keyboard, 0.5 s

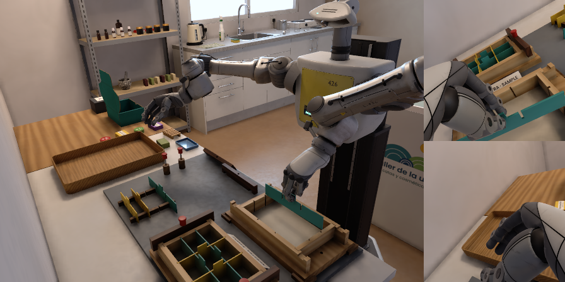R -255 427 1088, -54 57 -61, -75 0 66, 30, tips 15 28 134, 25 74 136, 7 74 136, -12 74 132. L 194 535 736, -13 99 8, 80 6 60, 0, tips 17 -43 135, 26 -57 136, 7 -58 135, -11 -47 60. Base. Camera 1449, -3 43 90, 100 6 0

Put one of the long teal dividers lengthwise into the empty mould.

L> f6 w1 q1
